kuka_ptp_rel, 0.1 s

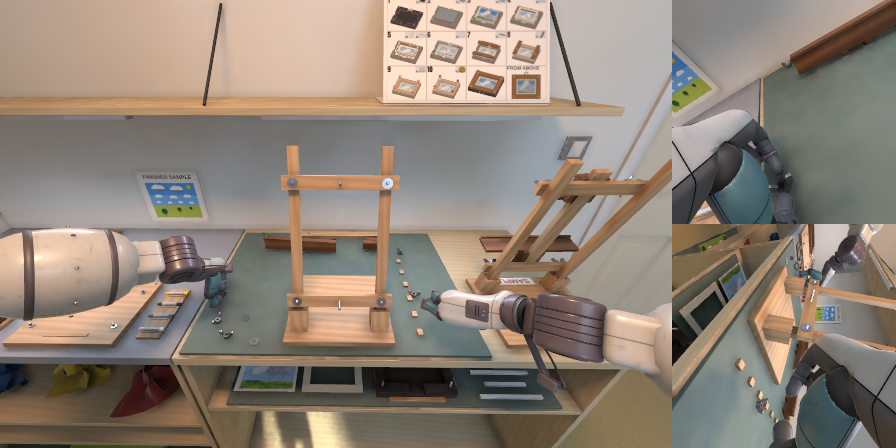R joints 104 76 -100 128 23 -25 -4, 676 -271 956, 77 -17 -61, 23 97 1, 20, tips 24 30 133, 25 86 135, 9 54 93. L joints 117 57 -114 99 49 -50 73, 797 341 862, -1 0 -100, -99 -17 1, 14, tips 24 -34 133, 26 -83 135, 8 -54 93. Torso joints 459. Base. Head 0 30. Camera 217 0 1442, 87 0 -50, 0 -100 0

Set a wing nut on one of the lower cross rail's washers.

R: PTP_REL {A1 0.21, A2 0.02, A3 -0.01, A4 -0.01, A5 0.28, A6 0.01, A7 -0.20}
L: PTP_REL {A1 0.72, A2 -0.25, A3 -0.94, A4 -0.10, A5 0.11, A6 0.35, A7 0.38}
L: GRIP(14.3)
SET_torso({t1 -1.0})
